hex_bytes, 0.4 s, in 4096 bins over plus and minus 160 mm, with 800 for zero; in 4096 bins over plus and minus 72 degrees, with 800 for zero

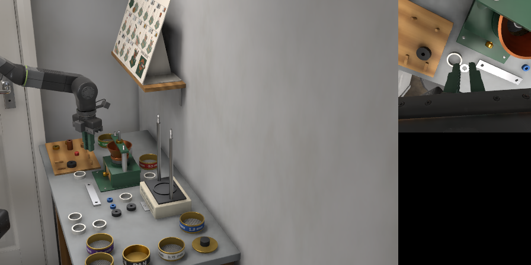R -385 862 1738, 0 100 1, 79 0 -61, 14. Base. Camera 989, 1 42 91, 100 -2 0

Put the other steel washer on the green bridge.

8B4C075C1800800800E56800800800
